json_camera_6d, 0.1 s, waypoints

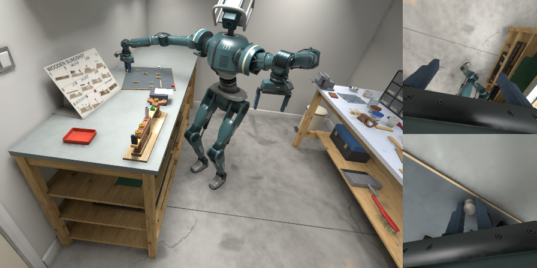R -602 -521 1751, -11 81 57, -82 -40 41, 20. L 296 -116 936, -10 80 59, -100 -9 -4, 110. Base. Camera 690, 10 -81 -58
{"right": {"position": [-0.602, -0.521, 1.751], "rotation": [-0.561, 0.424, -0.711, -0.820, -0.400, 0.409], "gripper": 0.020}, "left": {"position": [0.296, -0.116, 0.936], "rotation": [-0.026, 0.587, -0.809, -0.995, -0.093, -0.035], "gripper": 0.110}, "base": [0.000, 0.000, 0.000]}

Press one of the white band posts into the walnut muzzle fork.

{"right": {"position": [-0.601, -0.527, 1.746], "rotation": [-0.566, 0.423, -0.708, -0.817, -0.403, 0.413], "gripper": 0.010}, "left": {"position": [0.297, -0.116, 0.936], "rotation": [-0.041, 0.587, -0.808, -0.994, -0.104, -0.025], "gripper": 0.110}, "base": [0.000, -0.001, 0.000]}
